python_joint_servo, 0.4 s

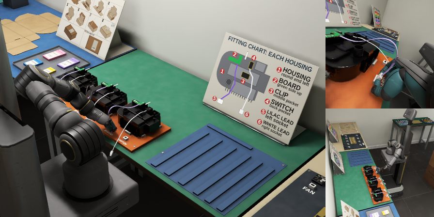R joints -95 65 -45 89 3 64 158, 362 280 19, 44 -4 -90, -1 -100 4, 3, tips 16 28 89, 15 49 90, 5 38 53. Torso joints 550. Base. Camera -512 -936 1079, 57 61 -55, 73 -69 -1
arm.servo_j([-1.657, 1.138, -0.787, 1.557, 0.046, 1.116, 2.760])
arm.gripper.move(0.003)
arm.move_thumb(0.016, 0.028, 0.089)
arm.move_index(0.015, 0.049, 0.090)
arm.move_middle(0.005, 0.038, 0.053)
torso.move(0.550)
base.move(0.000, 0.000, 0.000)

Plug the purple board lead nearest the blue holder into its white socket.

arm.servo_j([-1.651, 1.143, -0.785, 1.554, 0.044, 1.110, 2.751])
arm.gripper.move(0.000)
arm.move_thumb(0.015, 0.028, 0.089)
arm.move_index(0.015, 0.048, 0.090)
torso.move(0.549)
